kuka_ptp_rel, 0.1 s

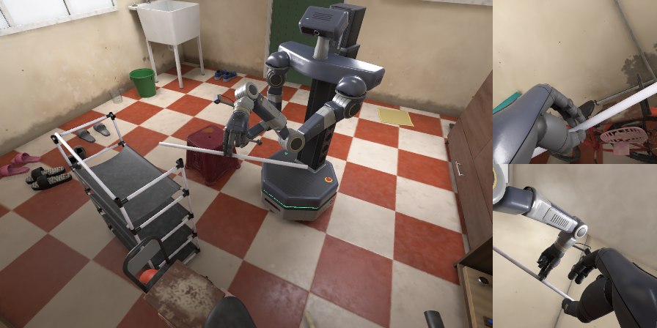R joints 53 0 -59 90 -29 53 38, 500 -50 725, 80 59 13, -15 -3 99, 31, tips 15 24 125, 23 70 126, 7 70 125, -9 40 66, -21 39 59. L joints -16 72 -15 65 -39 -95 46, 683 112 855, 42 24 -88, -69 -54 -48, 7, tips 14 -32 125, 24 -53 126, 6 -54 124, -10 -43 56, -22 -42 51. Torso joints 246. Base. Camera 1085 634 1392, -51 -54 -67, -74 68 1

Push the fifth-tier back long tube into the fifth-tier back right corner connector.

R: GRIP(30.9)
L: GRIP(0.0)
SET_base({forward 20.2, left -8.5, turn_left -3.23})
